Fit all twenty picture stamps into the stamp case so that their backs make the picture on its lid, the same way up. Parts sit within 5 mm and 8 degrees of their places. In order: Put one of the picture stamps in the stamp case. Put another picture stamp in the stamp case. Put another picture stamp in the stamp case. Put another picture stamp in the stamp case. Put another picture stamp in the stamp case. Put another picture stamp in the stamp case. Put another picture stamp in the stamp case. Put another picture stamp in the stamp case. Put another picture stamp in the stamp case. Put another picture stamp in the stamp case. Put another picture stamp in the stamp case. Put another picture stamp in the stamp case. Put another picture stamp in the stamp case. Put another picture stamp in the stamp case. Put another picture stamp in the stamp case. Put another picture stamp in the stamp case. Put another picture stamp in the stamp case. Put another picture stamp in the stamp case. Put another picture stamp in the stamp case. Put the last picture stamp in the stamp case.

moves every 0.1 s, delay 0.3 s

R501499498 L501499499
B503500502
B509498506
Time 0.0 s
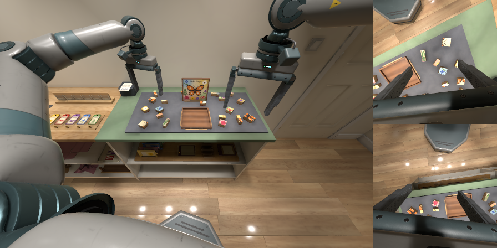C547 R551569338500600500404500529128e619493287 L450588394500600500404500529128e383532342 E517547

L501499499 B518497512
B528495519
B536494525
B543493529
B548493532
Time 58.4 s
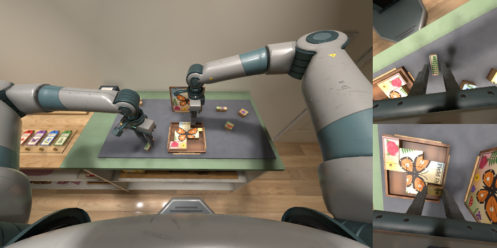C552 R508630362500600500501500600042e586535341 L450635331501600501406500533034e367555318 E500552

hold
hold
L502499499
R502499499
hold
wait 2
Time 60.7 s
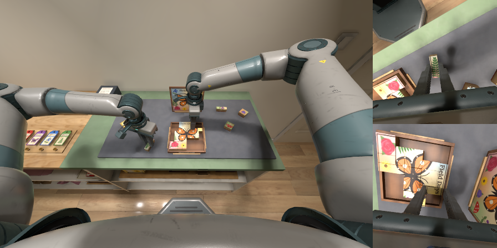C552 R508637361500600500500500600048e585539342 L451639331500600500406500533020e369558319 E500552

R502481499500501500500 L501473499500501500500
R512478499500505500500e510486496 L504471501500509500500
R527481500500512500500e523487492 L508479502500521500500
R546484505500521500500e539488486 L514487504500536500500
R561485511500530501508e551490480 L519490506500548500500
R568486520500538501500 L521491507500555501500
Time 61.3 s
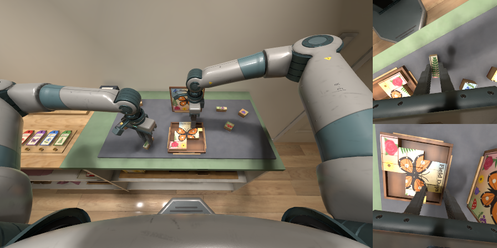C552 R510632361500600500503500600048e589535341 L452632332500600500408500539020e369553319 E500552

R568487528499544500500 L521492508500557501500e521489517
R559489539499549500500 L521493508500557500500e522489516
R549492551500553499500 L520495508500558500500
R531496560500556499500 L520496508500558499500
R514499566500558499500 L520497507500558500500
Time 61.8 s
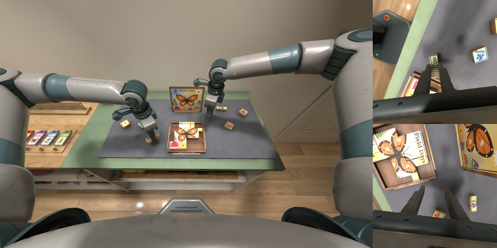C552 R535626369499600500552500585056e609531332 L459628335500600500458500591020e377548326 E500552

R491503566501558499500e452511524 L520498508500558499500
R472507563501557499500e437513527 L520499507501558499500
R454510553501554499500e426516527 L520501508501558499500
R442513543501550499500e419520524 L520502507501558500500
R433515531502545499500 L520503507501558500500
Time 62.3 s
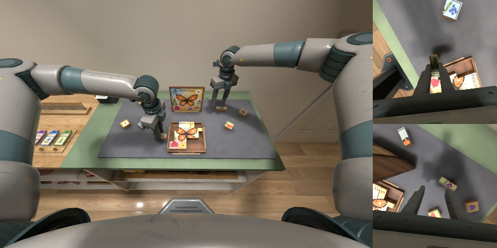C552 R544625395500600499599501516056e598535337 L468627338500600499543501590020e385546331 E500552

R431517521502539499500 L520504507500557500500
R438516512502531500500 L517505506500549500500
R451513505501522500500 L513506504500538500500e514502507
R471508501501512500500 L508504502501522499500e508500503
R487503499501505500500 Le503500501
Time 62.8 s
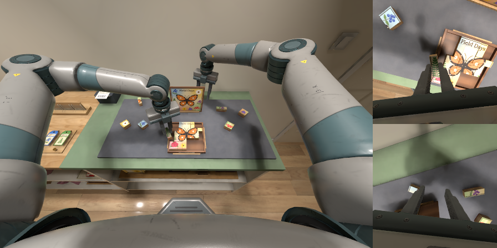C552 R520632412500600499585499448056e565543345 L477628342500600500597500526020e395546336 E500552

L502499499500503500500
hold
R500500498
L500500499
R500502498 L500506499
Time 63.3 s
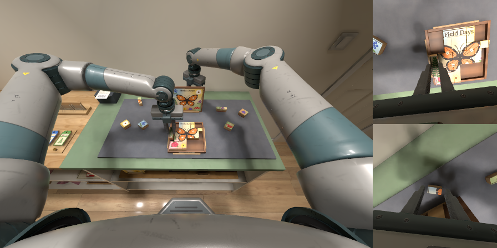C552 R510635413500600500577500436056e558546345 L480630343500600500600500499020e397546337 E500552

R500503498 L500512498
R501505498 L502513497
R501506498 L504511496
R501507498 L504508497
R501506498 L503507497
